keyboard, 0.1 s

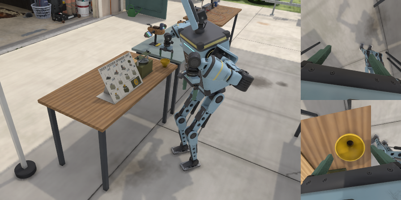R 209 1024 2325, 0 100 0, 89 0 -45, 110. L 263 753 1220, 0 100 0, -34 0 94, 110. Base. Camera 1134, 3 55 83, 100 -5 0

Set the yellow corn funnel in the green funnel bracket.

R> a1 f11 w1
